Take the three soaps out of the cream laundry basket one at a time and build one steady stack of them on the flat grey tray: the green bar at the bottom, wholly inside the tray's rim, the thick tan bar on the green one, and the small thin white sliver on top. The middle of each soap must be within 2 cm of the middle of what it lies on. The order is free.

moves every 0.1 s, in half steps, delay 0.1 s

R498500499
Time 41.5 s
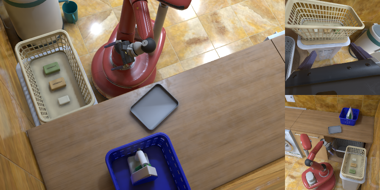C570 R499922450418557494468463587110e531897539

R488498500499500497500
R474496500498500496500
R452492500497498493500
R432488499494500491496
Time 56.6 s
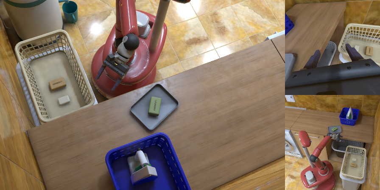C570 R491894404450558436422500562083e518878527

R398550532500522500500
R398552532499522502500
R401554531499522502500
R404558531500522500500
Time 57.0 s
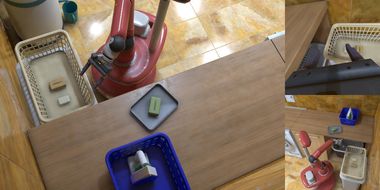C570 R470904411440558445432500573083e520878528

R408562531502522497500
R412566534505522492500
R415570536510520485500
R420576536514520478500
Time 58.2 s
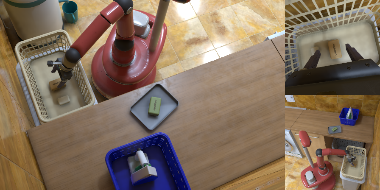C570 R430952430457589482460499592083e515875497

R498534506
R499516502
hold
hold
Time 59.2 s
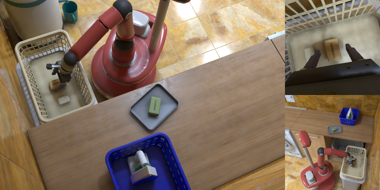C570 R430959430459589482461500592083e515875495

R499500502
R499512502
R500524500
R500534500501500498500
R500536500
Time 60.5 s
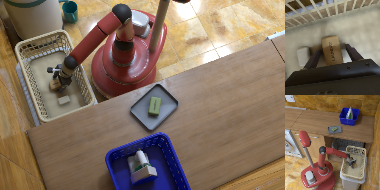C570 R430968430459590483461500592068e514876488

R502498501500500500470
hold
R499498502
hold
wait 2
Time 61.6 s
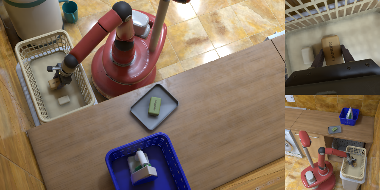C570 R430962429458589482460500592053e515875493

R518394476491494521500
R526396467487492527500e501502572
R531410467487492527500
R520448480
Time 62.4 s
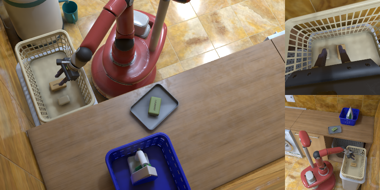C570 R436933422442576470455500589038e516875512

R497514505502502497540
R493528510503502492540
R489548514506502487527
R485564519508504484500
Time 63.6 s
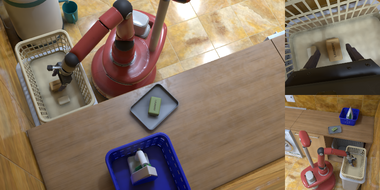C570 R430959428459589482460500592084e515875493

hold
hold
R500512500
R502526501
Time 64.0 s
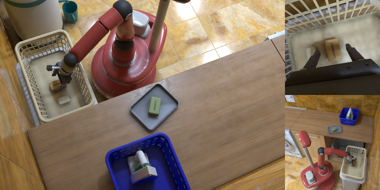C570 R430959428459589482460500592084e515875493

R501534503
R501534503
R499530502
R501524503
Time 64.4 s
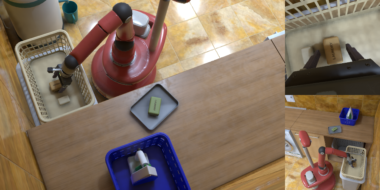C570 R431967428459589482460500592084e515875489

R499512502
hold
hold
R502498501500500500460
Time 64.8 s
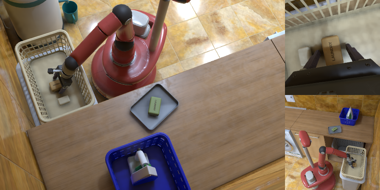C570 R430968428459589482460500592084e514876488

R502498501500500500460
R501500503500500500460
R499500502498500499471
hold
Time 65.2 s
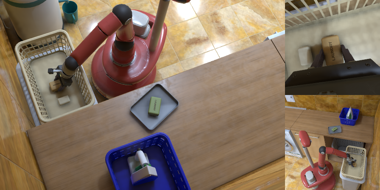C570 R431968429459589482460500592052e514876488

hold
hold
hold
R502482501
R501464498500500500500
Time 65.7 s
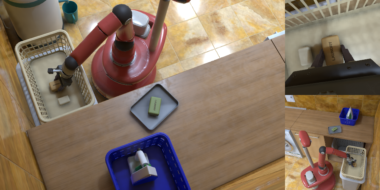C570 R431968428459590482460500592052e514875489

R502436497498500503500
R504414491496498509500
R509398482492498516500
R517392473490496522500
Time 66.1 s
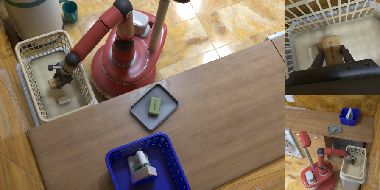C570 R432951426454586479459500591052e515875499

R526392467487492527500
R535396461485490531500
R546402458483488530500
R556410458483484527500
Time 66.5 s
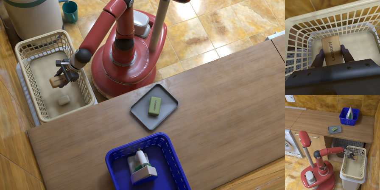C570 R439930418439573468453500588052e516875512

R568416461486482522500
R578422464489480517500
R584428469492480512500e492508535
R588434474496478507500
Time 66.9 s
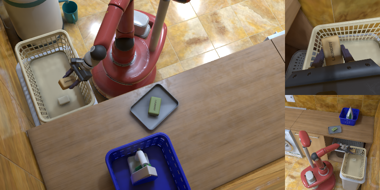C570 R454913410436561454442500581052e517877521

R593438474496476502500
R594440475497476501500
R599446476499476502500
R599448476499476502500
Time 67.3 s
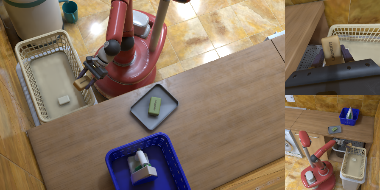C570 R474901405444559442429500570052e515878525

R598448473496476502500
R599450471496478502500
R600452467496478502500
R600454467496476502500
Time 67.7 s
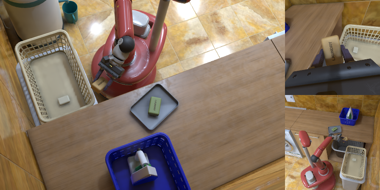C570 R496891398453557433418500557052e515877522

R599456464497476501500
R600460462501478498500
R600464462508478495500
R600466462513478494500
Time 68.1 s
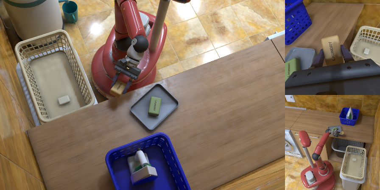C570 R517883390465558427410500543052e517875513

R600470462520478491500
R599478464526480488500
R592484469531482489500
R582492472533482490500
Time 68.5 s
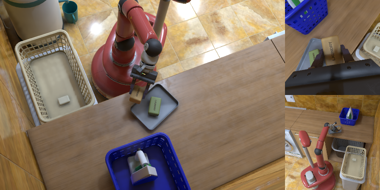C570 R538878383480573435405500530052e524875494

R575502477531484492500
R565512480530486493500
R552522486525490495500
R538532489520492494500
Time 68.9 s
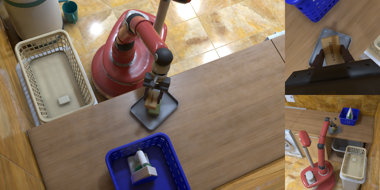C570 R551879378489585449402500520052e531878478

R522534495514494497500
R508530498
R501516503501500498500
hold
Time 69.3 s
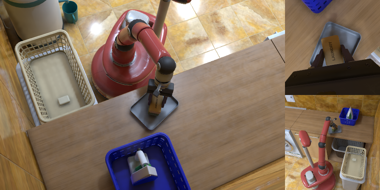C570 R555887377492590456401500517052e533880472

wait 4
R498496503
hold
R498498503
R498498503
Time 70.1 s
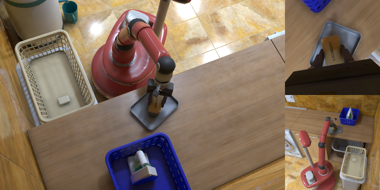C570 R555886377493590456401500517052e533880472

hold
hold
R498502503
R500508504499500502500
R498510506
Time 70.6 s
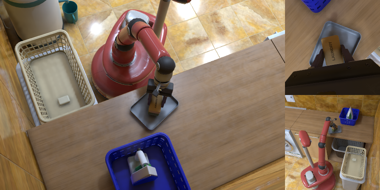C570 R555887377493590456402500517052e533879473

R501508506
R500508504
R499508502
R499508502
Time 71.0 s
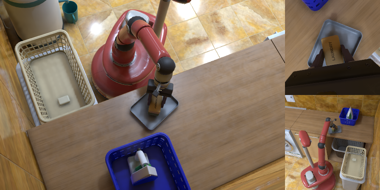C570 R555890377492589456401500517052e532879475

R499508502
R499498502
hold
hold
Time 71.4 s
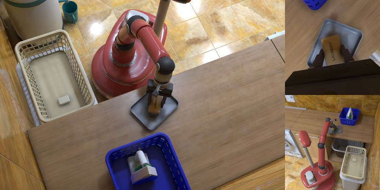C570 R555890377492589456402500517052e532879475

hold
hold
hold
R499498502500500500528
hold
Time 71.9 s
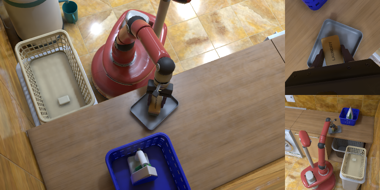C570 R555890377492589456402500517059e532879475

hold
hold
R500496504
R498482506
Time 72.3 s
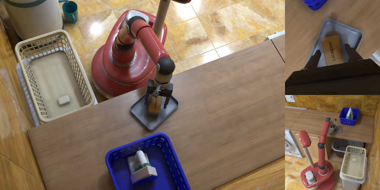C570 R555890377492589456402500517080e532879475

R496466509496502500500
R485448512486504503500
R474436514478508505500
R463442517470510507500
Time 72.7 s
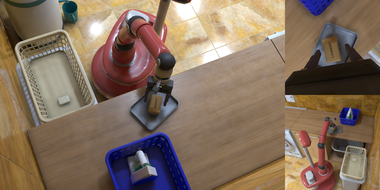C570 R552880379489585449402500520080e532878477

R454458516467512507500
R446472517466514509500
R440482516466516509500
R428492520467518510500
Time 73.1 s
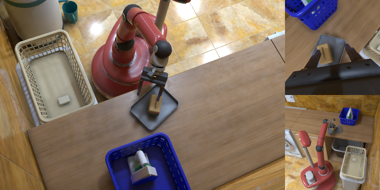C570 R542874382478570432405500530080e525875493

R417500525469520511500
R405510529476520511500
R397520534484522506497
R392528538493524503500
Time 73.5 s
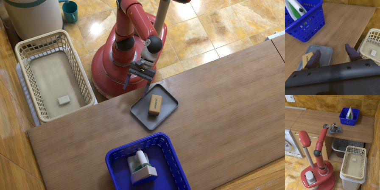C570 R523876388463555425410500544077e518875509

R395534537500522500500
R396540533504522498500
R397546531507522497500
R398550529507522497500
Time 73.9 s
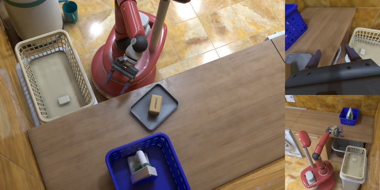C570 R501884395452556433418500557077e516876517

R400552526504522498497
R402554523501522498500e492502512
R403558518500522500500
R406562513499522502500
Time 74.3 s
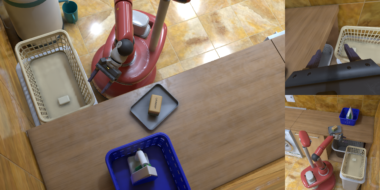C570 R481896399443558442428500569074e515876519

R407566511499524502500
R410568511500522500500
R413572510502522497500
R417576511507520490500
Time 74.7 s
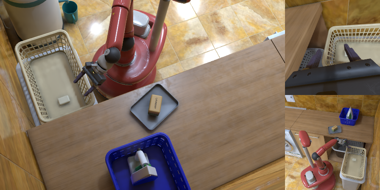C570 R462910402435558452440500580074e517875515

R422582510510520485500
R429586511513520480500
R435590513516518475500
R442594513517516470500
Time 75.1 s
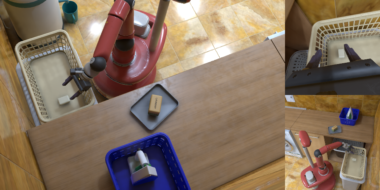C570 R447929404438571467452500588074e517874502

R451598514515514469500
R462596511512510474500
R473594509510508478500
R483582508507506485500
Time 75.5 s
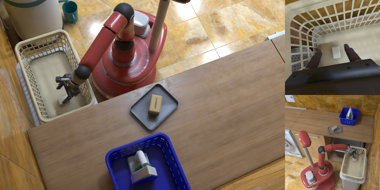C570 R438949406451585479460500591074e516876486

R490568505504502491500
R497550505
R499534502501500498500
R501518503
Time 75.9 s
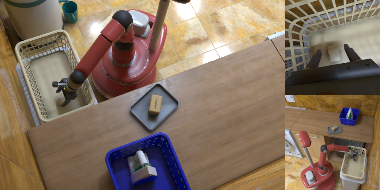C570 R437961406455587481461499592074e515877480

hold
hold
R500498500
hold
hold
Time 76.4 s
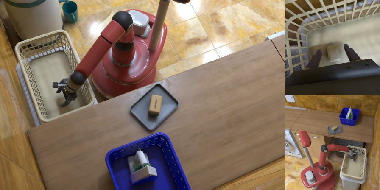C570 R437962406455587481461499592074e515877479

hold
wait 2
R500514500
R501530498
R503534499498500499500
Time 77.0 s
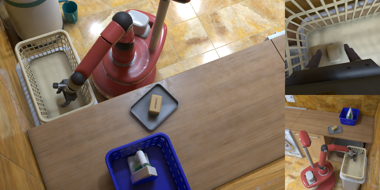C570 R437965406455587481461499592074e515878478

R502528501
R501514503
hold
hold
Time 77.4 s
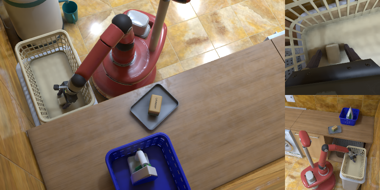C570 R437969406455587481461500592074e515878476

R500498500500500500460
R500500500500500500460
R500500500500500500460
hold
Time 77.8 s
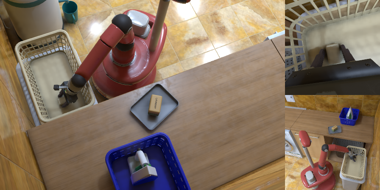C570 R438969406455587481461500592042e515878476

R499498502
hold
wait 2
R501482503
R502462501499500502500
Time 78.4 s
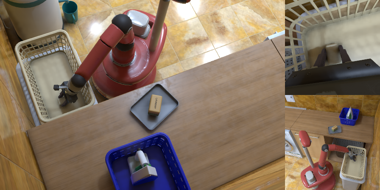C570 R437969406455587481461500592041e515878476

R503432499497498505500
R505412496497498508500
R512394493493496515500
R519388489490494520500
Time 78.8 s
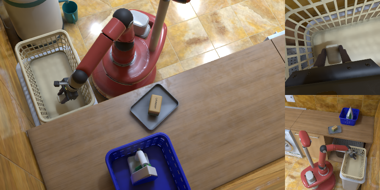C570 R439951405450584478459500591041e516876486

R528386487487490525500
R537388483486488529500
R550394482484486528500
R559400483485482526500
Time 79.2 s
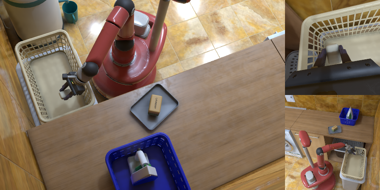C570 R447928401438570465451500587041e517874501

R566406486487480520500e490504563
R577412488490478515500
R583418489493478507500
R589424491495476504500
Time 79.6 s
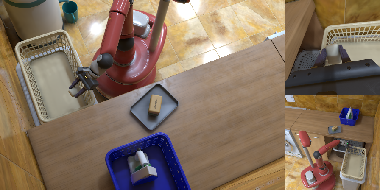C570 R460911398436560452440500580041e516875510

R594430491499474502500
R596436491499474502500
R600440488499474502500
R602444485496474502500
